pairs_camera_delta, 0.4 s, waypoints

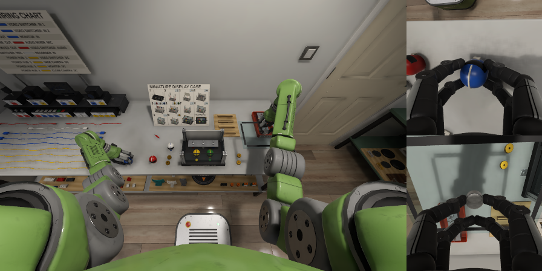R 345 -38 752, 0 57 82, -100 0 0, 20, tips 18 -17 145, 18 19 146, -18 5 141, -18 -4 141. L -478 158 854, 34 54 77, -94 19 29, 28, tips 19 22 146, 18 -22 146, -18 -22 146, -18 22 146. Base. Head 0 55. Camera 818, 0 -57 -82

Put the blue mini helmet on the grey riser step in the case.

R: position x=+0 y=+0 z=-1 grip=-15 thumb thumb_x=+0 thumb_y=+34 thumb_z=-21 index index_x=+1 index_y=-50 index_z=-37 middle middle_x=+0 middle_y=-32 middle_z=-24 ring ring_x=+0 ring_y=+33 ring_z=-24 | L: position x=+2 y=-23 z=-32 grip=-15 thumb thumb_x=+0 thumb_y=-8 thumb_z=-3 index index_x=+0 index_y=+12 index_z=-4 middle middle_x=+0 middle_y=+11 middle_z=-3 ring ring_x=+0 ring_y=-13 ring_z=-4 | base forward=+0 left=+0 turn_left=+0.0 | head pan=-0.1 tilt=+0.0
